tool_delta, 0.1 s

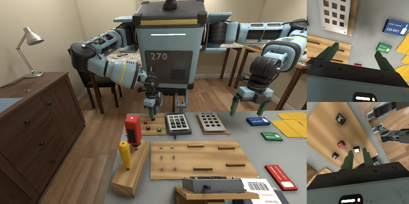R -14 475 619, 2 100 0, 40 -1 92, 28. L 400 382 495, -1 100 -1, 100 1 0, 110. Base. Camera 510, -1 53 85, 100 3 0

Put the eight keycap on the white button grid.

R498497508500500500496 L500500500
